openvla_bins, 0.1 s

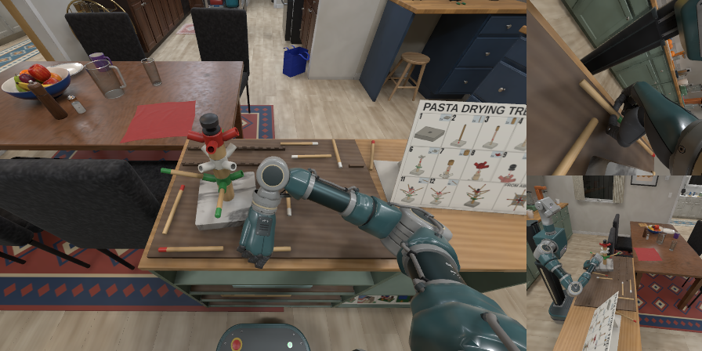R -26 196 520, -33 61 72, 3 77 -64, 1, tips 18 34 106, 19 56 108, 7 44 69, -9 40 61, -21 40 55. Base. Head 0 50. Camera 535, 0 -64 -77

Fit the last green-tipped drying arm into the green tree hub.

128 128 127 128 128 128 0 127 129 128 128 128 128 128 128 127 128 128 128 128 128 127 128 128 128 128 128
